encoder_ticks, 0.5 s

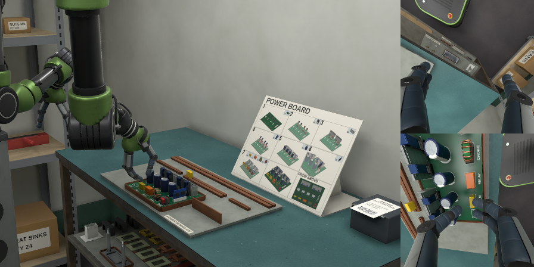R joints -52 1 86 -48 -66 -107, 428 66 74, 18 -3 -98, -97 15 -18, 18, tips 0 -18 146, 12 17 147, -12 17 147. L joints 25 -13 120 -41 -100 -105, 324 412 175, 0 0 -100, -35 94 0, 126, tips 0 75 145, 12 -74 147, -12 -74 147. Torso joints 786. Base. Camera -493 -1193 654, 65 71 -28, 73 -68 0
1457,2062,3029,1507,1293,826,18,0,-18,146,12,17,147,-12,17,147,2332,1906,3410,1586,910,857,126,0,75,145,12,-74,147,-12,-74,147,786,0,0,2048

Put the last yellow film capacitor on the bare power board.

1590,2187,2919,1543,1392,707,19,0,-18,146,12,17,147,-12,17,147,2332,1906,3409,1586,910,858,126,0,75,145,12,-74,147,-12,-74,147,786,0,0,2048
